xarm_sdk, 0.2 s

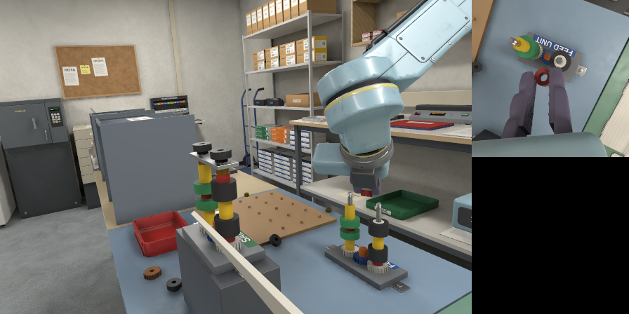R 577 -18 170, -53 -33 -78, -54 84 0, 15. Camera 981 324 344, -42 -88 -22, -89 45 -8
arm.set_servo_cartesian([577.2, -17.9, 169.6, 179.8, -38.5, -147.3])
arm.set_gripper_position(182)

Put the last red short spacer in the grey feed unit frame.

arm.set_servo_cartesian([575.2, -0.4, 167.7, 179.4, -42.9, -149.7])
arm.set_gripper_position(0)
